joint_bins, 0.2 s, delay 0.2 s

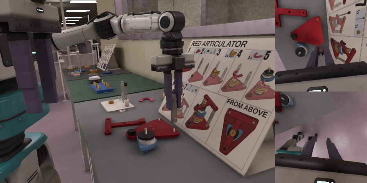R joints -27 122 50 120 124 -91 52, 345 -275 1139, 0 0 -100, -3 -100 0, 43. L joints 102 0 -109 43 112 -87 156, 595 42 1017, 0 0 -100, 90 44 0, 20. Torso joints 404. Base. Camera 557 -610 1238, -11 96 -25, 99 10 -7

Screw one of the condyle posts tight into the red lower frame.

128 128 128 128 128 128 128 85 125 128 127 129 127 132 129 30 128 128 128 128
